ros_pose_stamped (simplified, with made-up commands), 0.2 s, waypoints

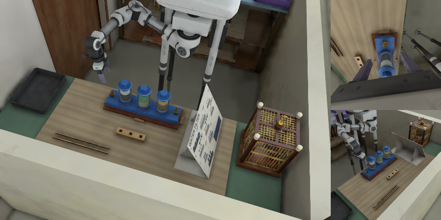R 513 -390 244, -2 21 -98, -99 -17 -1, 80. Base. Camera 1520 170 1446, -59 -12 -80, -28 96 7
pose: {position: {x: 0.5131, y: -0.3896, z: 0.2445}, orientation: {x: -0.762, y: 0.639, z: 0.076, w: 0.072}}
gripper: {position: 0.0800}
base: {forward: 0.0000, left: 0.0000, turn_left: 0.000}

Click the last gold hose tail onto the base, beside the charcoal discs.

pose: {position: {x: 0.5132, y: -0.4000, z: 0.2737}, orientation: {x: -0.762, y: 0.639, z: 0.077, w: 0.071}}
base: {forward: -0.0001, left: -0.0002, turn_left: 0.000}
